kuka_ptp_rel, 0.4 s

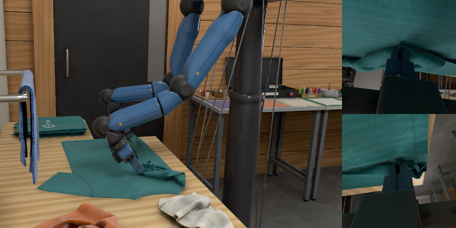R joints 10 6 77 -5 -112 -10, 352 -280 829, -49 0 -87, 0 -100 0, 5. L joints -4 26 45 3 -110 4, 418 178 832, -63 0 -78, 0 -100 0, 4. Torso joints 792. Base. Camera 787 1530 1384, -33 -92 -23, -94 33 4

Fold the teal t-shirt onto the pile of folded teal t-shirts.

R: PTP_REL {A1 -0.28, A2 0.43, A3 -0.70, A4 -0.03, A5 0.00, A6 0.33}
R: GRIP(6.7)
L: PTP_REL {A1 -0.15, A2 0.79, A3 -1.66, A4 -0.19, A5 0.54, A6 0.28}
L: GRIP(0.0)
